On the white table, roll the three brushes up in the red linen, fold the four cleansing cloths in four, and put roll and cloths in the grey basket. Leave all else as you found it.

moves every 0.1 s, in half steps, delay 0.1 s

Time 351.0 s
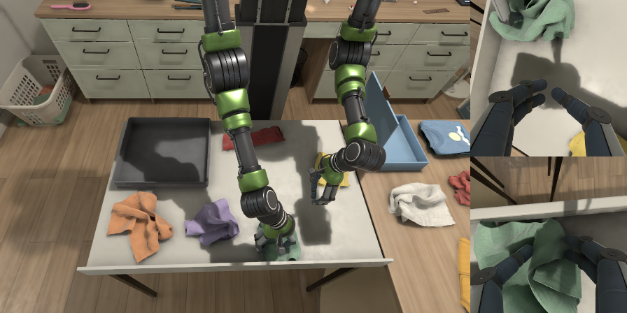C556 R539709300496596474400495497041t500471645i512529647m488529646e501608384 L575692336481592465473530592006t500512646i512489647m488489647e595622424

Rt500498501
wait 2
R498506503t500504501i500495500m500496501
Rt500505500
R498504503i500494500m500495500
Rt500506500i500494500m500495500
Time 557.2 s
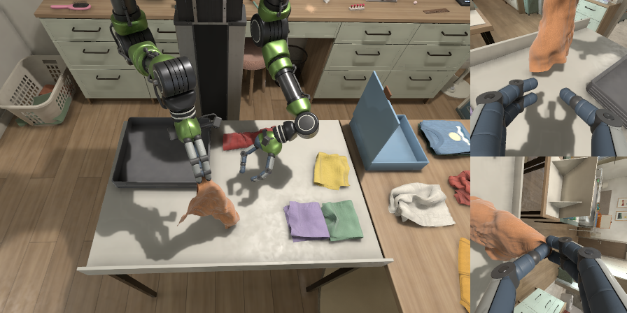C556 R488639325531554421520416450000t500493646i512505647m488505646e432623430 L521685353447553434422500562030t500524646i512477647m488477647e535620453

hold
hold
hold
hold
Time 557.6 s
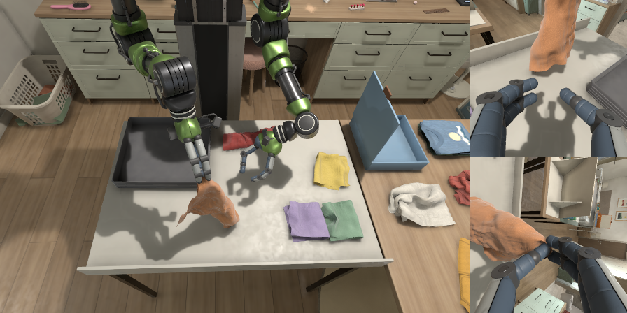C556 R488639325531553421520416450000t500493646i512505647m488505646e432623430 L521685353447553434422500562030t500524646i512477647m488477647e535620453

hold
hold
hold
hold
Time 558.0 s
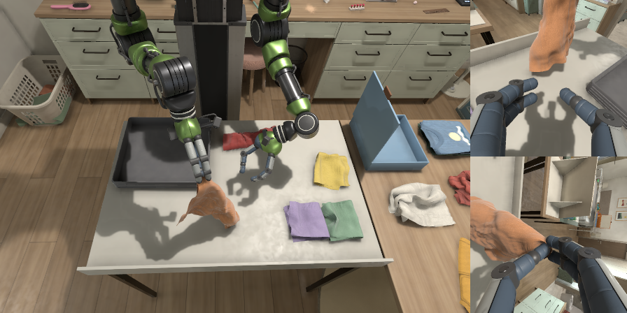C556 R488639325531553421520416450000t500493646i512505647m488505646e432623430 L521685353447553434422500562030t500524646i512477647m488477647e535620453

hold
hold
hold
hold
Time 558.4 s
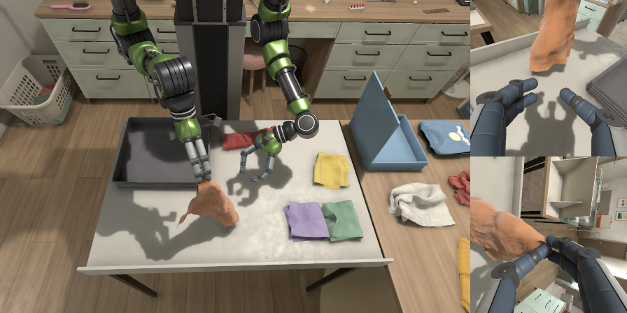C556 R488639325531553421520416450000t500493646i512505647m488505646e432623430 L521685353447553434422500562030t500524646i512477647m488477647e535620453

hold
hold
hold
hold
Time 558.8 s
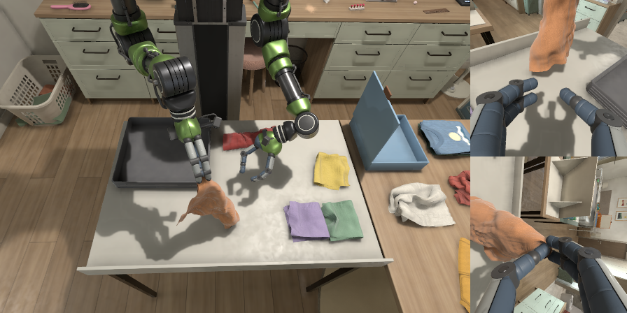C556 R488639325531553421520416450000t500493646i512505647m488505646e432623430 L521685353447553434422500562030t500524646i512477647m488477647e535620453

hold
hold
hold
hold
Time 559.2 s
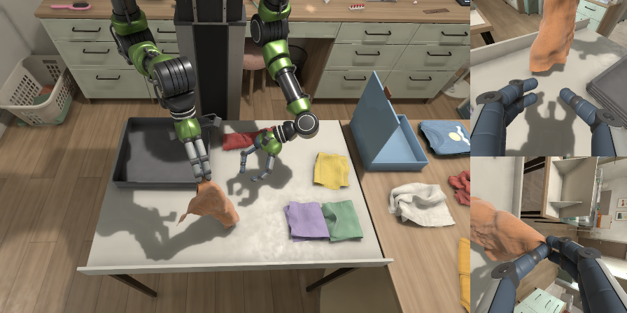C556 R488639325531553421520416450000t500493646i512505647m488505646e432623430 L521685353447553434422500562030t500524646i512477647m488477647e535620453

hold
hold
hold
hold
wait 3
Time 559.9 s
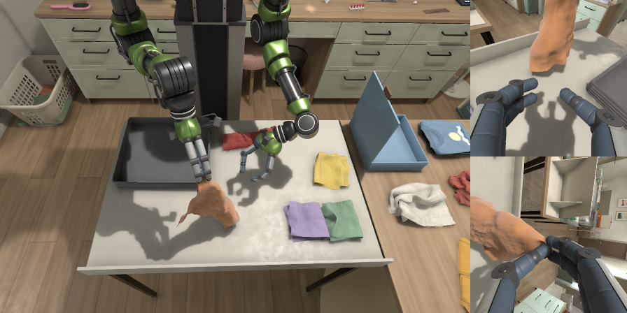C556 R488639325531553421520416450000t500493646i512505647m488505646e432623430 L521685353447553434422500562030t500524646i512477647m488477647e535620453

hold
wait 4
R499498502502504494500 L499496502
R499496502503508490500 L498494503
R500494500505514481500 L495490503497500500500
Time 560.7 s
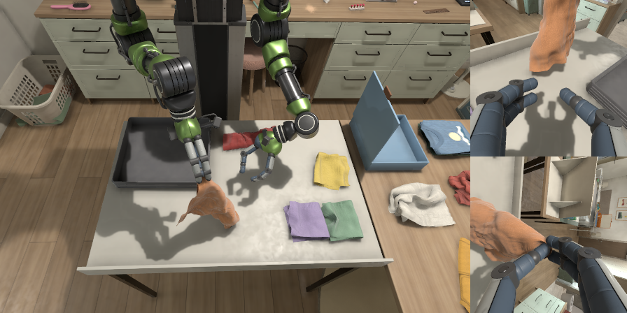C556 R488639325531553421517416449000t500493646i512505647m488505646e432623430 L521684353447553434422500562030t500524646i512477647m488477647e535620453

R500494500506516477500 L495488503
R500492500508520473500 L495486503
R500492500508520473500 L495484503499500502500
R500492500508522473500 L495484503499500502500
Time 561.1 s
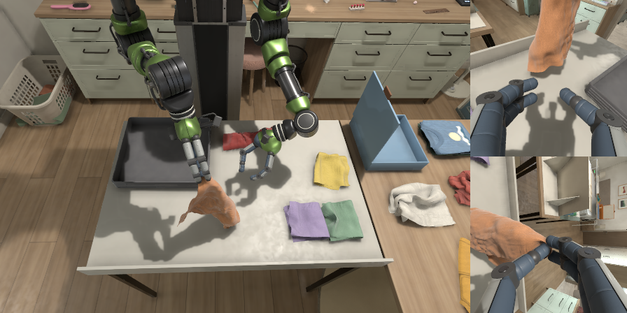C556 R488638324530553421503416445000t500493645i512505647m488505646e432623430 L520683354447552433422501562030t500524646i512477647m488477647e535620454

R500492500508520473500 L495486503
R500492500508520471500 L495486503498500503500
R500492500508520471500 L495486503
R500494500508522471500 L495486503
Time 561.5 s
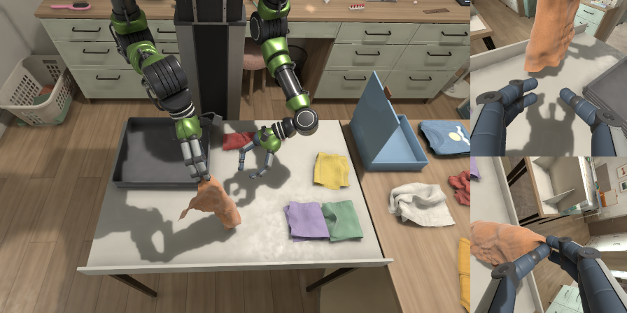C556 R488637324529552420483420442000t500493645i512505647m488505646e432623431 L519680354446551433422500562030t500524646i512477647m488477647e535620455

R500494500508522473500 L495486503497500500500
R499494502508522473500 L493486505
R499492502508520473500 L495486503497500500500
R500492500508520471500 L495484503
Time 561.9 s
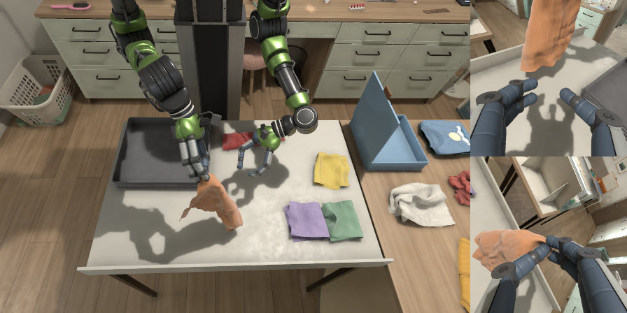C556 R488636324527552419464427442000t500493645i512505647m488505646e431623432 L518678354446550432422500562030t500524646i512477647m488477647e534619456

R500492500508520471500 L495486503498500503500
R500492500508520471500 L493486505
R500492500508520473500 L495486503
R500492500508522473500 L495484503497500500500
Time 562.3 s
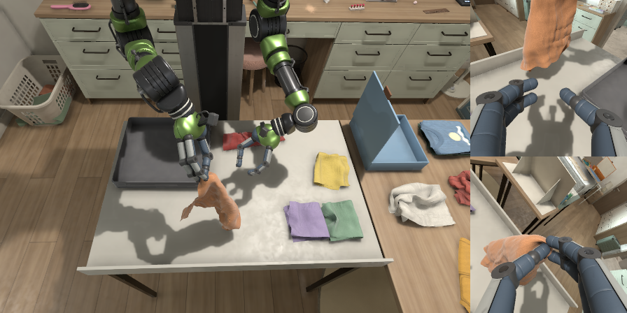C556 R488635323526551418447437444000t500493645i512505647m488505646e431622434 L518676354446549432422500562030t500524646i512477647m488477647e534619458

R500494500508522473500 L495484503497500500500
R500494500508522473500 L495486503
R500494500508520471500 L495486503498500503500
R500492500508520471500 L495486503
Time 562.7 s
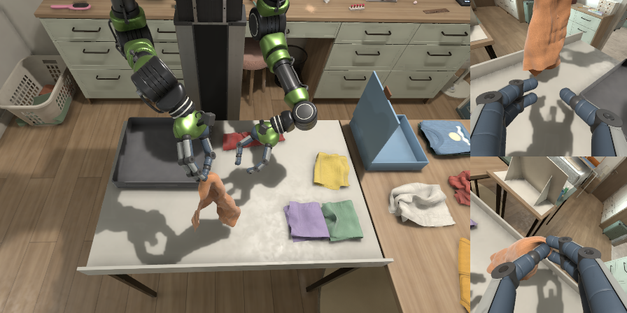C556 R488634323523552418431449448000t500493645i512505647m488505646e430622435 L517674355446548431422501562030t500524646i512477647m488477647e534619459

R500492500508520471500 L495486503
R500492500508522473500 L495486503499500502500
R500492500508522473500 L495486503
R500492500507520475500 L495486503497500500500
